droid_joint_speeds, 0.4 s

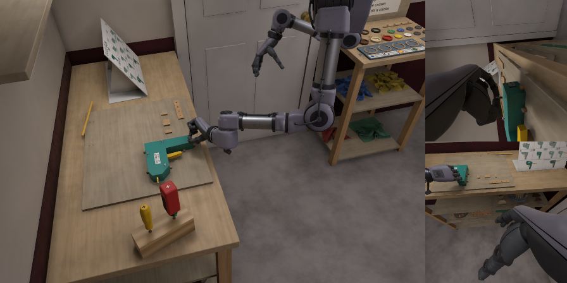R joints -29 1 136 -157 91 -165, 222 -64 1049, -37 43 -82, 92 6 -38, 96, tips 15 -12 123, 26 105 124, 5 106 125, -16 106 122, -40 102 103. L joints -9 22 91 88 -32 -136, 499 304 931, 85 11 -52, -22 96 -16, 0, tips 16 -36 108, 22 -55 110, 5 -43 68, -12 -41 60, -27 -38 55. Torso joints 730. Base. Camera 133 1263 1846, 19 -71 -68, -97 -23 -4

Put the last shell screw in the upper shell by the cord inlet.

[0.00, 0.00, 0.00, 0.00, 0.00, 0.00, 0.00, 0.000, 0.000, 0.000, 0.000, 0.000, 0.000, 0.000, 0.000, 0.000, 0.000, 0.000, 0.000, 0.000, 0.000, 0.000, 0.01, -0.01, -0.03, 0.04, 0.00, -0.05, 1.00, 0.000, 0.000, 0.000, 0.000, 0.000, 0.000, 0.000, 0.000, 0.000, 0.000, 0.000, 0.000, 0.000, 0.000, 0.000, 0.000, 0.000, 0.000, 0.000]
